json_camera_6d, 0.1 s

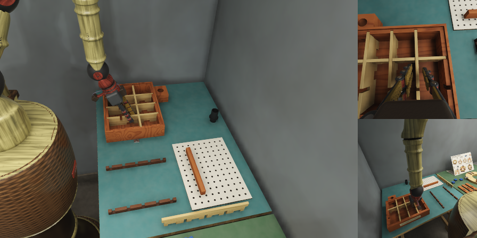R -227 -14 1198, 30 63 72, 24 68 -70, 30. Base. Camera 1743, 8 -73 -68
{"arm": {"position": [-0.227, -0.014, 1.198], "rotation": [0.922, -0.384, -0.054, 0.241, 0.676, -0.697], "gripper": 0.030}, "base": [0.000, 0.000, 0.000]}

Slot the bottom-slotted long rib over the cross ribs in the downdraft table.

{"arm": {"position": [-0.226, -0.014, 1.198], "rotation": [0.922, -0.383, -0.054, 0.240, 0.676, -0.697], "gripper": 0.031}, "base": [0.000, 0.000, 0.000]}
